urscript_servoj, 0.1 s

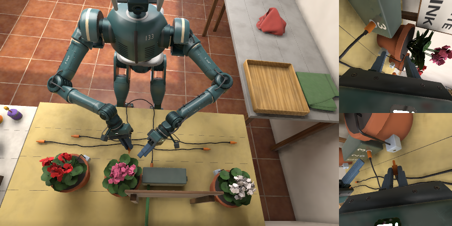R joints 61 27 -67 97 -131 63 -106, 559 -13 58, 50 42 -76, -1 -87 -49, 13. L joints 81 42 -91 96 59 -23 116, 613 61 129, 63 -62 -46, 33 -33 89, 50. Torso joints 325. Base. Camera 833 79 966, -46 11 -88, 0 99 12
servoj([1.0618, 0.4770, -1.1775, 1.6967, -2.2867, 1.0951, -1.8541]) # right
rq_move(224) # right
servoj([1.4118, 0.7285, -1.5911, 1.6702, 1.0312, -0.4043, 2.0244]) # left
rq_move(138) # left
set_torso([0.325])
set_base([0.000, 0.000, 0.0000])

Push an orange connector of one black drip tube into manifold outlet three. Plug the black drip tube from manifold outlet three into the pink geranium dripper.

servoj([1.0630, 0.4793, -1.1770, 1.6535, -2.2601, 1.0645, -1.9031]) # right
rq_move(254) # right
set_base([0.000, 0.000, -0.0002])
